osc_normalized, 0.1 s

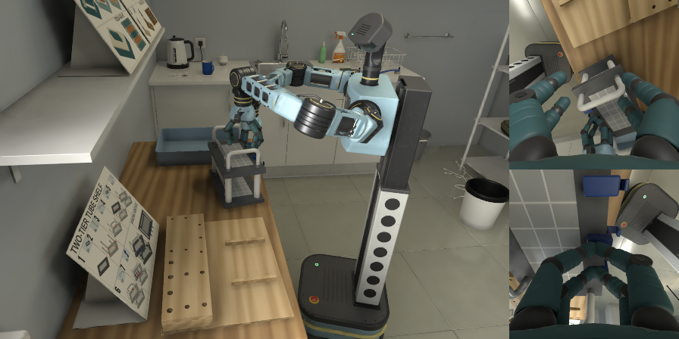R 473 54 194, -6 12 -99, -87 -49 0, 0, tips 19 -3 129, 19 6 129, -19 5 130, -19 -4 130. L 465 262 320, 0 0 -100, 100 0 0, 66, tips 18 41 131, 19 -41 131, -19 -41 131, -19 41 131. Base. Camera 207 1390 859, 16 -86 -49, -98 -20 2

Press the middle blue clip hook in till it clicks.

[0.002, -0.001, 0.036, 0.000, 0.000, 0.000, 1.00, 0.000, 0.000, 0.000, 0.000, 0.000, 0.000, 0.000, 0.000, 0.000, 0.000, 0.000, 0.000, 0.005, 0.000, -0.002, 0.000, 0.000, 0.000, -0.18, 0.000, 0.000, 0.000, 0.000, 0.000, 0.000, 0.000, 0.000, 0.000, 0.000, 0.000, 0.000, 0.000, 0.000, 0.000]
